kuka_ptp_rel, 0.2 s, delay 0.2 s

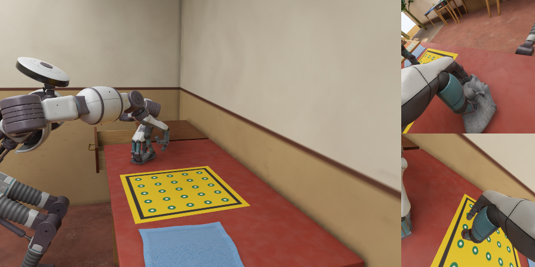R joints -4 114 54 120 82 -60 47, 721 -292 927, 0 0 -100, 99 15 0, 17, tips 21 31 153, 23 84 155, 8 54 93. L joints 122 25 -74 102 104 -80 -39, 644 -100 828, 6 10 -99, 42 90 12, 65, tips 21 -15 153, 30 -100 154, 6 -101 154. Torso joints 207. Base. Camera 655 -1689 1379, 18 95 -26, 98 -18 4

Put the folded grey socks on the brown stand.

R: GRIP(17.2)
L: PTP_REL {A1 -0.01, A2 0.17, A3 0.08, A4 0.06, A5 0.06, A6 -0.10, A7 -0.09}
L: GRIP(39.7)
L: SET_thumb({thumb_x 0.1, thumb_y -3.8, thumb_z -0.9})
L: SET_index({index_x 0.0, index_y 3.2, index_z -0.3})
L: SET_middle({middle_x 0.0, middle_y 3.5, middle_z -0.5})
